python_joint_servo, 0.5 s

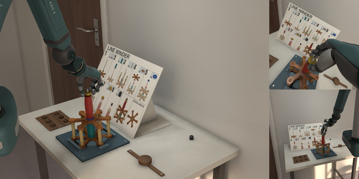R joints -39 26 134 -21 28, 409 317 973, -9 29 -95, 96 29 0, 25, tips 11 26 124, 24 64 126, 6 66 126. Torso joints 716. Camera 184 -971 1538, 28 87 -40, 95 -31 -3
arm.servo_j([-0.674, 0.454, 2.347, -0.368, 0.485])
arm.gripper.move(0.025)
arm.move_thumb(0.011, 0.026, 0.124)
arm.move_index(0.024, 0.064, 0.126)
arm.move_middle(0.006, 0.066, 0.126)
torso.move(0.716)

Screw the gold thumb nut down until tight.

arm.servo_j([-0.705, 0.444, 2.287, -0.247, 0.005])
arm.gripper.move(0.039)
arm.move_thumb(0.015, 0.020, 0.124)
arm.move_index(0.024, 0.074, 0.126)
arm.move_middle(0.006, 0.074, 0.126)
